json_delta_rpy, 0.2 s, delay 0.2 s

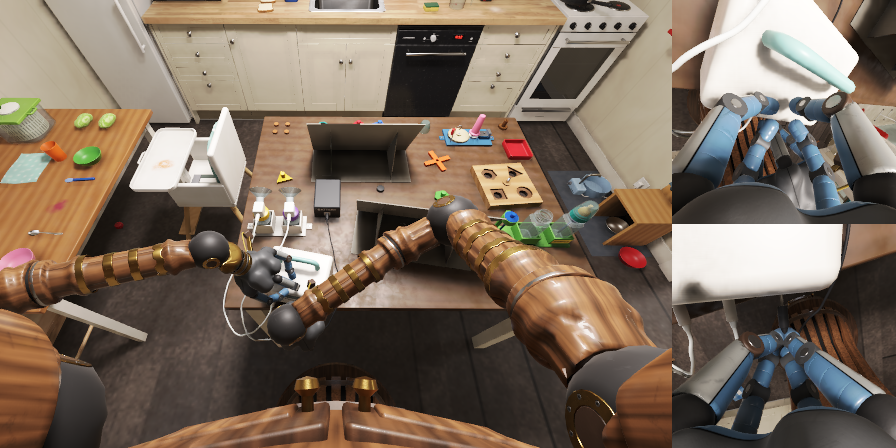R 317 93 35, 22 -4 -97, -87 -47 -17, 0, tips 0 -7 180, 8 1 183, -4 7 182, -13 -4 184. L 413 143 135, 7 -46 -88, 89 -37 27, 27, tips 0 23 179, 22 0 178, 1 -23 179, -23 0 179. Base. Head 0 57. Camera 104 3 938, 54 0 -84, 0 -100 0

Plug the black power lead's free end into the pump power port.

{"right": {"position": {"x": 3.3, "y": -0.2, "z": -0.5}}, "left": {"middle": {"middle_x": -1.1, "middle_y": 0.2, "middle_z": -0.9}}}
